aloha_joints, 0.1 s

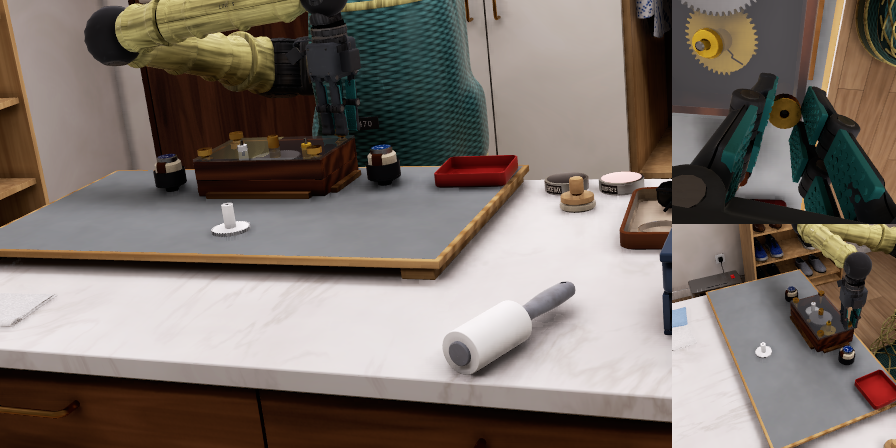R joints 110 23 91 102 -71 -95 -168, 651 74 126, 0 0 -100, -93 37 -1, 22. Torso joints 449. Camera 2530 615 540, -91 -28 -29, -25 96 -13
[1.913, 0.399, 1.597, 1.780, -1.234, -1.659, -2.939, 0.20, 0.449]

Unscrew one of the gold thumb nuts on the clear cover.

[1.909, 0.399, 1.597, 1.780, -1.230, -1.658, -2.942, 0.11, 0.449]
